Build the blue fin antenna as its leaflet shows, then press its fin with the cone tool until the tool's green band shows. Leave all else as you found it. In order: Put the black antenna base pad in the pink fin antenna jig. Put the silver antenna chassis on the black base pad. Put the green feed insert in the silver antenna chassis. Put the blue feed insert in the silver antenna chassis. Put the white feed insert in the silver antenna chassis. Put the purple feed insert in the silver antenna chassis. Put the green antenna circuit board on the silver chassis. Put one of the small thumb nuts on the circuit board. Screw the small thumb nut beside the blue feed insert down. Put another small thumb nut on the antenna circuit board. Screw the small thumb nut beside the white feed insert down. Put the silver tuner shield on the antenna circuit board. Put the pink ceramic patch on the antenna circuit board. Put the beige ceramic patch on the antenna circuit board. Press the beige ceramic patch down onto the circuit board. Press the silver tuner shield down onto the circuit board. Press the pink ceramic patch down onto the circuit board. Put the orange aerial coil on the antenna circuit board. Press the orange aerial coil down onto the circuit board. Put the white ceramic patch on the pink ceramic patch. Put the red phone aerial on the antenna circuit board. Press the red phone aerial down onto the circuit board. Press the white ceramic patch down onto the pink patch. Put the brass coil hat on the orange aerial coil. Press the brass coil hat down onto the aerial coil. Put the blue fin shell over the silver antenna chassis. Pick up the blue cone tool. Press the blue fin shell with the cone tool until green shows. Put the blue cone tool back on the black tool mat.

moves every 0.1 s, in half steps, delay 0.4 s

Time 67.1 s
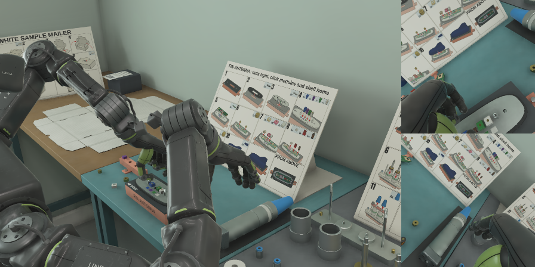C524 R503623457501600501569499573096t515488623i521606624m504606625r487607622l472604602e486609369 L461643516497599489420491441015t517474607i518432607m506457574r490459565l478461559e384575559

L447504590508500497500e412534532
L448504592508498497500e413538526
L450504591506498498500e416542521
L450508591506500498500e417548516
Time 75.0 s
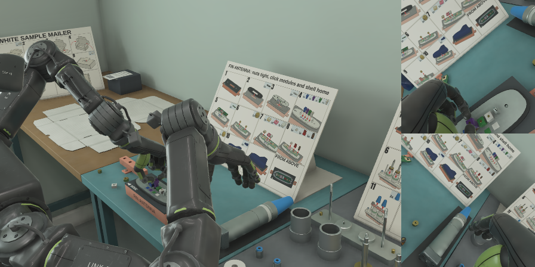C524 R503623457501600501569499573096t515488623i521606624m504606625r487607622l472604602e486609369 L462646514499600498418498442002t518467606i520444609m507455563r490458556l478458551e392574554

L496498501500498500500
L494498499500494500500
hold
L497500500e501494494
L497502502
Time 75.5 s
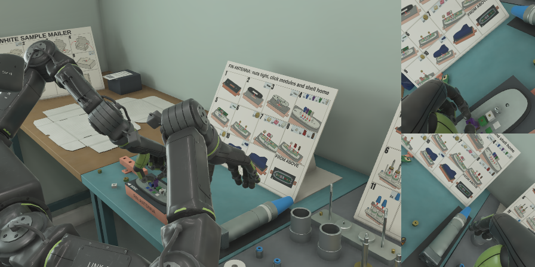C524 R503623457501600501569499573096t515488623i521606624m504606625r487607622l472604602e486609369 L461646514499600498419498442002t518467606i520444609m507455563r490458556l478458551e391574555

L498502504
L498502504
L498502504
L498502501
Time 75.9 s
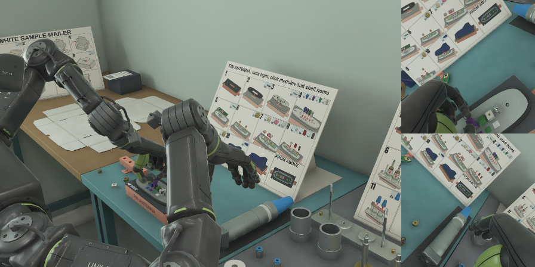C524 R503623457501600501569499573096t515488623i521606624m504606625r487607622l472604602e486609369 L461647514499600498420498440002t518467606i520444609m507455563r490458556l478458551e391573554

L498504501
hold
hold
hold
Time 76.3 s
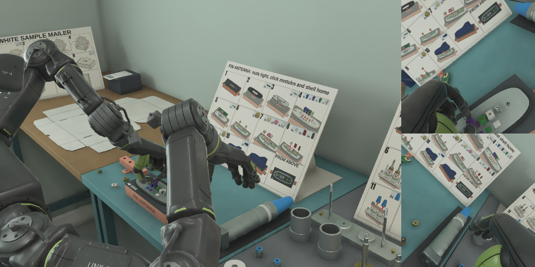C524 R503623457501600501569499573096t515488623i521606624m504606625r487607622l472604602e486609369 L461647514499600498420498440002t518467606i520444609m507455563r490458556l478458551e391574554

L497498500
hold
L498502501
L498508501
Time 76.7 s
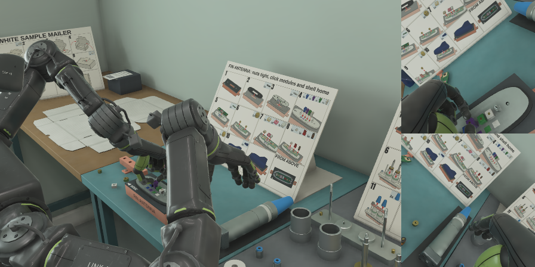C524 R503623457501600501569499573096t515488623i521606624m504606625r487607622l472604602e486609369 L461648514499600498420498440002t518467606i520444609m507455563r490458556l478458551e392574554

L497510500
L497508500
L498506501
L498504501
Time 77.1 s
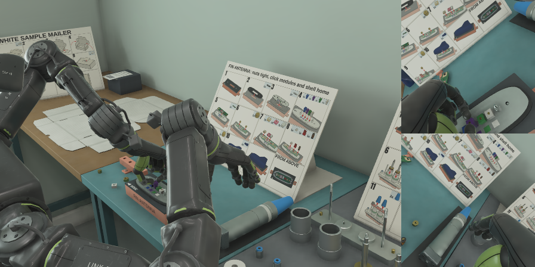C524 R503623457501600501569499573096t515488623i521606624m504606625r487607622l472604602e486609369 L461649514499600498420498440002t518467606i520444609m507455563r490458556l478458551e392575554

hold
hold
hold
Lt500498499i500504498
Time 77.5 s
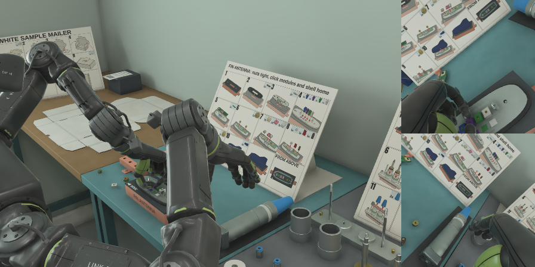C524 R503623457501600501569499573096t515488623i521606624m504606625r487607622l472604602e486609369 L461650514499600498420498440002t518467606i520444609m507455563r490458556l478458551e393575554

Lt501500500i500501500
Lt500502500i500498500
Lt500505500i500495500
Lt499510500i499486499m500501503r500501502l500501501
Lt497516503i497479499m500501506r500501504l500500503
Lt497512501l500501504
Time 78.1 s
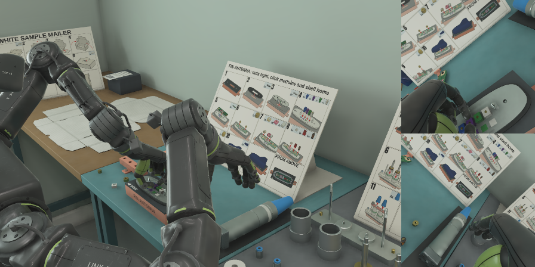C524 R503623457501600501569499573096t515488623i521606624m504606625r487607622l472604602e486609369 L461651514499600498420498440002t519467607i520444609m507455563r490458556l478458551e393575554

Lt498508500m500500506r500501507
Li499497500m500500506r500501505l501503504
Lt500501499r500501505l501502503
L498490501500504500500l501501503
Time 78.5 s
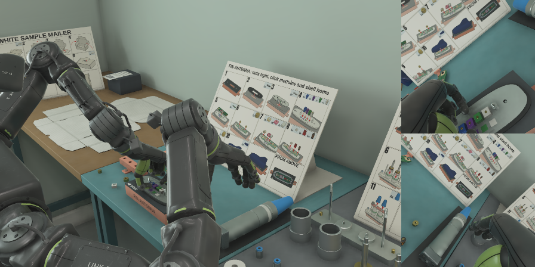C524 R503623457501600501569499573096t515488623i521606624m504606625r487607622l472604602e486609369 L461651514499600498420498440022t517480608i518428608m507457567r490459559l478459553e393575554

L499474506500512500500m499500501
L503466518500528500500l500500502
L512468533500546500500
L518476549499558498500m500500501e445532550
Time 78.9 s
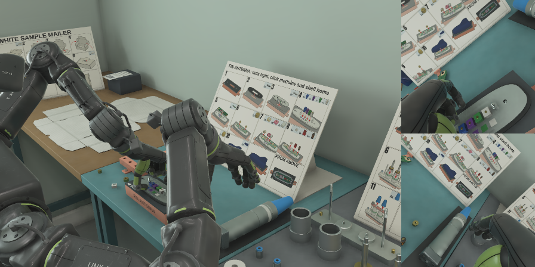C524 R503623457501600501569499573096t515488623i521606624m504606625r487607622l472604602e486609369 L461651514499600498420498441030t516484607i516422608m507457573r490460565l479461558e392575554

L521488556499566498500e448544550
L521496556500572497500
L523500552500572497500
L524500550500570497500
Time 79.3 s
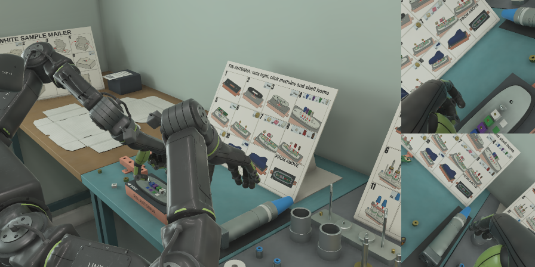C524 R503623457501600501569499573096t515488623i521606624m504606625r487607622l472604602e486609369 L463644519498600498407498463030t516484607i516422608m506457574r490460566l478461560e383579562

L524504550500572497500e510582527
L522506551502574499500
L523510552500574500500
L526510550499574498500
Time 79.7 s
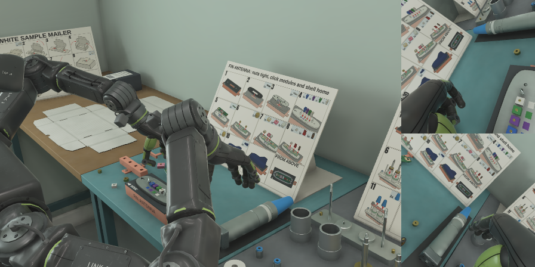C524 R503623457501600501569499573096t515488623i521606624m504606625r487607622l472604602e486609369 L468644531498600498401499513030t516484607i516422608m506457574r490460566l478461560e378592571

L528514549500574497500
L526520546500570497500
L524530540499564498500
L517536530500550500500
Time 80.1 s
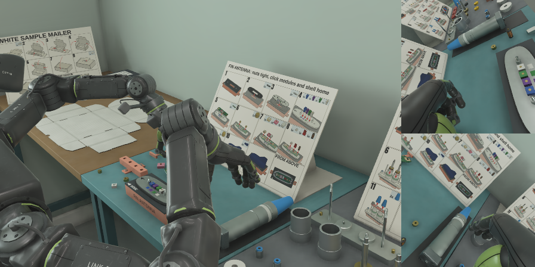C524 R503623457501600501569499573096t515488623i521606624m504606625r487607622l472604602e486609369 L474646542498600499422499562030t516484607i516422608m506457574r490460566l478461560e386607572

L507536517502532499500
L500528507502516499500
L498514504502506499500
hold
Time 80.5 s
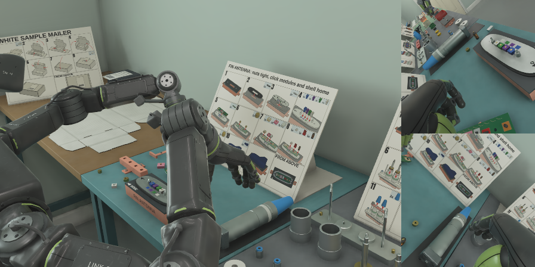C524 R503623457501600501569499573096t515488623i521606624m504606625r487607622l472604602e486609369 L479651551498600498461501592030t516484607i516422608m506457574r490460566l478461560e403614563

hold
hold
L496510498502500499500e498498504
L496520498
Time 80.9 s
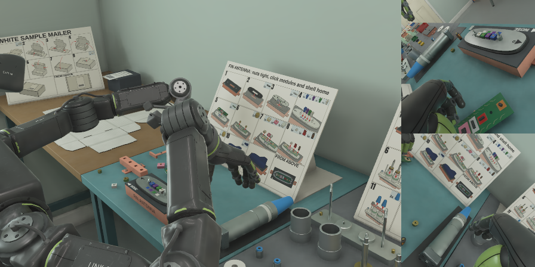C524 R503623457501600501569499573096t515488623i521606624m504606625r487607622l472604602e486609369 L480656552499600499471501596030t516484607i516422608m506457574r490460566l478461560e406616561

L496518501502498499500
L497510500
L497504500
hold
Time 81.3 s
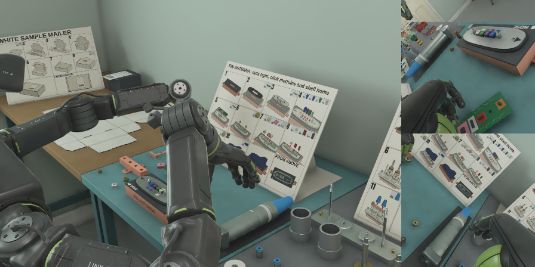C524 R503623457501600501569499573096t515488623i521606624m504606625r487607622l472604602e486609369 L480659552499600500471500596030t516484607i516422608m506457574r490460566l478461560e405616562

hold
hold
Lt501495500i500505500
hold
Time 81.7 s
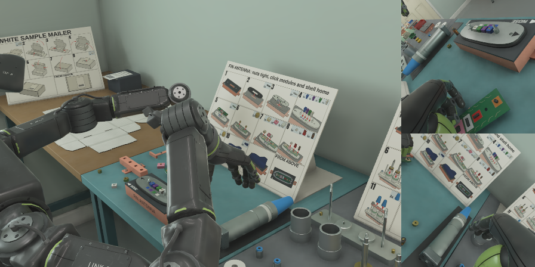C524 R503623457501600501569499573096t515488623i521606624m504606625r487607622l472604602e486609369 L480660552499600500471500596030t516484607i516422608m506457574r490460566l478461560e405617562

Li500505500
Lt500497500i500505500
Li501505500
Lt500498500i501505500
Li501505500
Lt501498500i500501500
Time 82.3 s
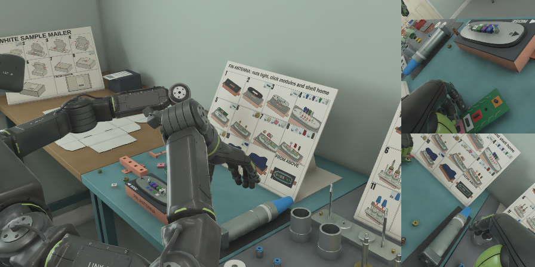C524 R503623457501600501569499573096t515488623i521606624m504606625r487607622l472604602e486609369 L480660552499600500471500596022t517479607i517428608m506457574r490460566l478461560e405617562

Lt500499499i500502499m500500499l501500499
Lt500496498i500504498m500500497r500500497l501499498
Lt500495498i501505498l501500497
Lt500497499i501503499m500500497r500500497
L497496500t500498499i500502499m500500497r500500497l500500498
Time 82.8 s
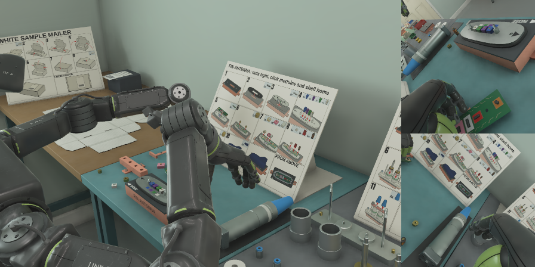C524 R503623457501600501569499573096t515488623i521606624m504606625r487607622l472604602e486609369 L480660552499600500471500596019t517478607i517432608m506457574r490460566l478461560e405617562

L497488500m500500497r500500497l500500498
L497480500m500500497
L497476500t500499499r500499498l500499498
L497480500
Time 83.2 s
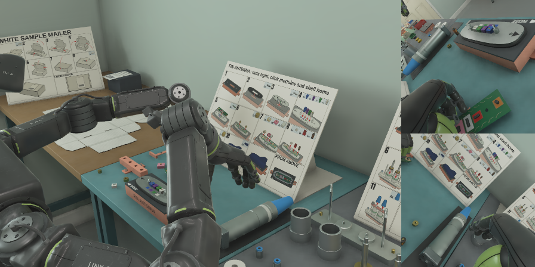C524 R503623457501600501569499573096t515488623i521606624m504606625r487607622l472604602e486609369 L480660552499600500471500596018t517477607i517432608m506457571r490460563l479461557e405616562

L498488501
hold
hold
L497498500
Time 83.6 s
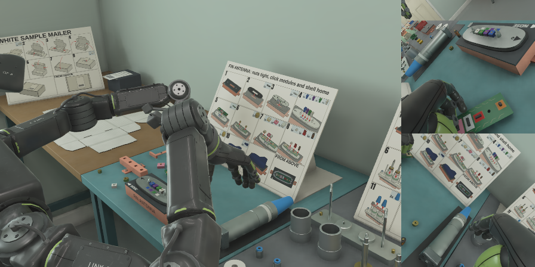C524 R503623457501600501569499573096t515488623i521606624m504606625r487607622l472604602e486609369 L480657552500600500471500596018t517477607i517431608m506457568r490460560l479460555e405615562

L497492500500496500500
L496482498500488500500
L494470495500478500500
L491462487500468503500
L487460479500458503500e456474527
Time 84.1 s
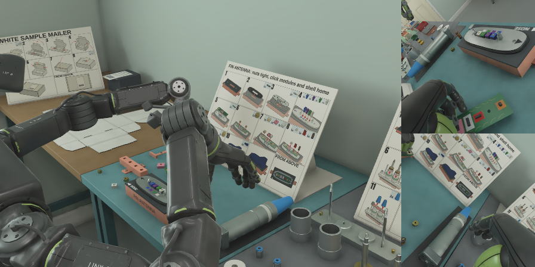C524 R503623457501600501569499573096t515488623i521606624m504606625r487607622l472604602e486609369 L480656552499600500470500596018t517477607i517431608m506457568r490459560l479460554e405614562

L483464470498452501500e445466530
L480470465497448502500i501503499m500499499r500499500e441470528
L479476464497446502500t500498499i501504499r500499499
L479480464497446502500m500499498r500499498l500499499
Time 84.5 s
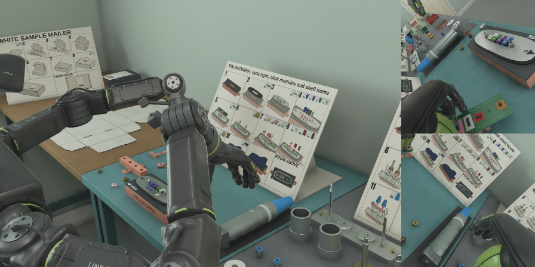C524 R503623457501600501569499573096t515488623i521606624m504606625r487607622l472604602e486609369 L479650550498600500453499588018t517477607i517431608m506457568r490459560l479460554e397610567

L480484463497446502500t500497499i501505498m500500497l500499498
L480486463496446501500t500496498i501506497r500499498
L480488463496446501500i501507497m500500498r499499498l500499498e470452497
L479490461496446501500m500499498
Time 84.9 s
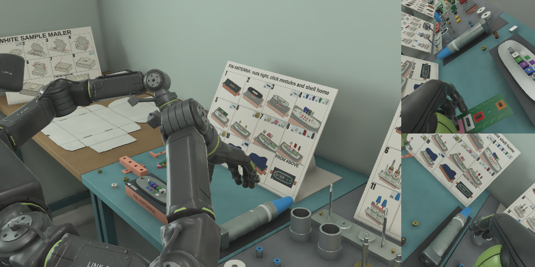C524 R503623457501600501569499573096t515488623i521606624m504606625r487607622l472604602e486609369 L475644543497600498423499564018t517477607i517431608m506456567r490458559l479460554e386604572

L481490460497446502500
L481492460497446502500
L481492460496446501500
L479494458496446501500e508446470
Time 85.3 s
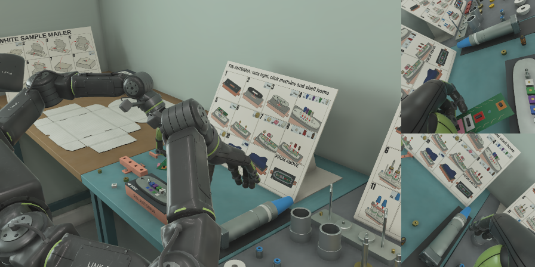C524 R503623457501600501569499573096t515488623i521606624m504606625r487607622l472604602e486609369 L472642534497600494404499528018t517477607i518432607m506456564r490457557l478458552e379594571

L481496457496444501500
L481500454497446500500
L480504455496448498500
L481510460496452498500
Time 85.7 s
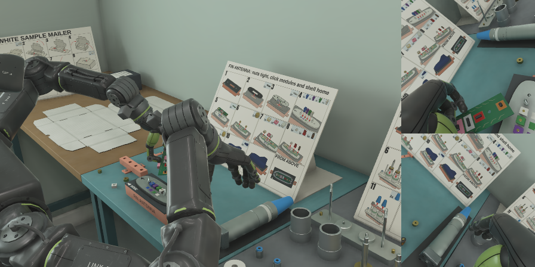C524 R503623457501600501569499573096t515488623i521606624m504606625r487607622l472604602e486609369 L468640526500600491401499489019t517477607i518432607m506455563r489457556l478458551e379583567

L485518469497460500500
L490524480497472500500e532486472
L496524491498484501500i501505498r500499499
L498516497t500499498i500503499
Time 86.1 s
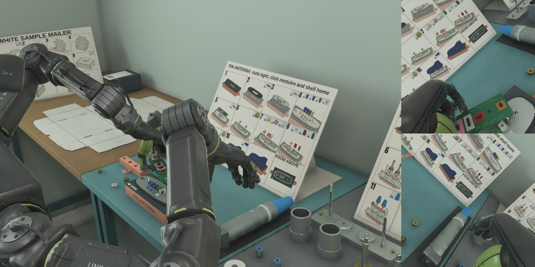C524 R503623457501600501569499573096t515488623i521606624m504606625r487607622l472604602e486609369 L464641516505599489412499452019t517477607i518432607m506455563r489457556l478458551e385575558

L497506500500498500500t500499499m500501502r500500501l501501501
Lm500501503r500501502l501501502
Lr500501503
Lm500500502r500501502
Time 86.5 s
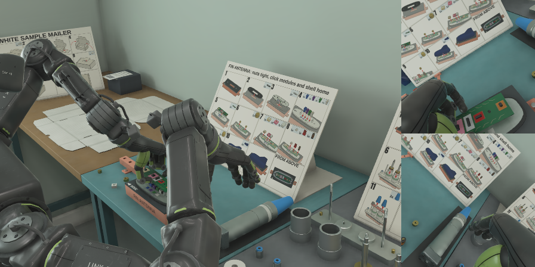C524 R503623457501600501569499573096t515488623i521606624m504606625r487607622l472604602e486609369 L463646512506599489422498437019t517477607i518431607m506455563r490457556l478458551e390574554

L497500500
L496502501497500500500
L496506501
L496508501
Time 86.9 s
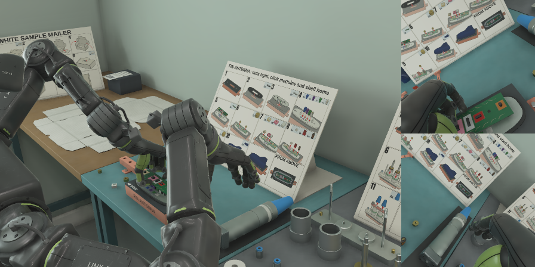C524 R503623457501600501569499573096t515488623i521606624m504606625r487607622l472604602e486609369 L463647512507599489423498437018t517477607i517431607m506456566r490458559l478459553e391574554

L497508500
L497508500
L497508500
L498506501
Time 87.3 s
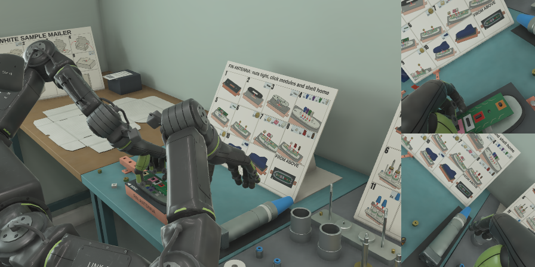C524 R503623457501600501569499573096t515488623i521606624m504606625r487607622l472604602e486609369 L463648512507599488423497437019t517477607i517431607m506456566r490458559l478459553e391575555

L498502501
hold
Lt499499499l500501501
Lm500500501
